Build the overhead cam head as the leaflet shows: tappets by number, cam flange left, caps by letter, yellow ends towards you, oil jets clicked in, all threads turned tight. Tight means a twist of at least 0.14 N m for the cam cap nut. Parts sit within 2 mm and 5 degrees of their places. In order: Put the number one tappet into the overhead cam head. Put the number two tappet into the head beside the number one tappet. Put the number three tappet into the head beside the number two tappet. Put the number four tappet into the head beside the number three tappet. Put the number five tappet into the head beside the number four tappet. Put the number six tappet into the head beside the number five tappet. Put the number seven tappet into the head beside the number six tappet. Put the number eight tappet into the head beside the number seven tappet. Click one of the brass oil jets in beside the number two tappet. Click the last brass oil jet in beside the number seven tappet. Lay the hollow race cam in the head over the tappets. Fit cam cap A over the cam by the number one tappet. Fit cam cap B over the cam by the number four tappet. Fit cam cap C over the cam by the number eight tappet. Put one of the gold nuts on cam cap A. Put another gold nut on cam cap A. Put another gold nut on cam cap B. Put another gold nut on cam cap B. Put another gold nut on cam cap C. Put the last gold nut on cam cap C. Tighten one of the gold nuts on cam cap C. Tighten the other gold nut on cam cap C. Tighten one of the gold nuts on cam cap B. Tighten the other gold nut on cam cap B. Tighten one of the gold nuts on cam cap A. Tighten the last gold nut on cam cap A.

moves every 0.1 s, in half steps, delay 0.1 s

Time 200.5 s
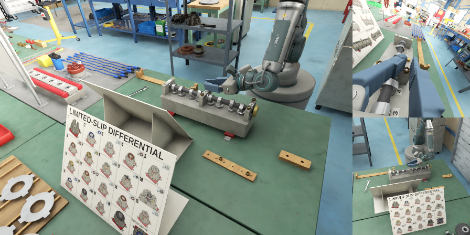C540 R525618446424530557560498580012e603519451

hold
R502502503499500498505
hold
hold
hold
R501490502
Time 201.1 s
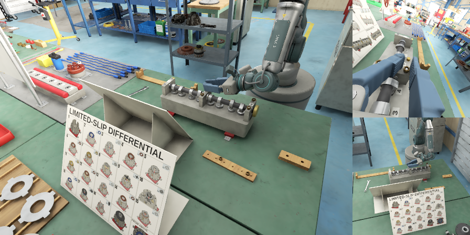C540 R526619446424531557560498580017e603519452

R503474500
R504470482
R505478448500502500500
R505490418500504497500
R505498401502506496500
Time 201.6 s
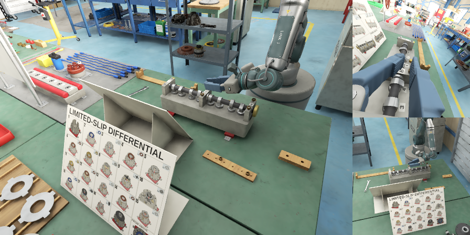C540 R526614438425532558561498579017e605518452

R507500399500506497500
R507502399500504497500
R505500401500504497500
R505502401500504497500
R505504401
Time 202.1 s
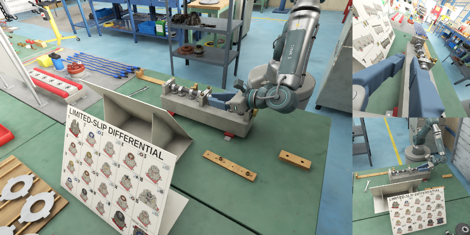C540 R528614410430534563565494576017e604529436

R505506401500502497500
R505518403500504497500
R504534409502504499500
R503552422502502499500
R504570436500502500500
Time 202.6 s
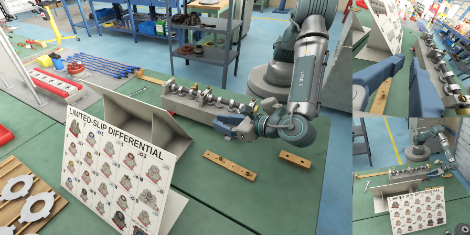C540 R529621384434535566568492573017e602547419

R502584454
R500592473500500500500
R499580488
R499560498
R500536503
